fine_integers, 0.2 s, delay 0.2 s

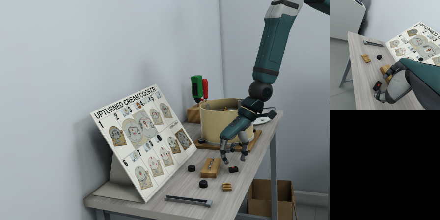R 494 -356 44, 5 5 -100, 68 -73 0, 25, tips 15 19 124, 15 75 125, 7 43 74. Base. Camera 1490 23 499, -82 -52 -25, -51 86 -10
49416,-35629,4445,-28952,-11463,-1054,2491,1528,1921,12414,1544,7477,12493,650,4347,7443,0,0,0

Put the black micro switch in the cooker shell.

49804,-36020,1932,-28933,-11478,-1094,2526,1540,1887,12418,1538,7496,12494,651,4348,7455,0,0,4
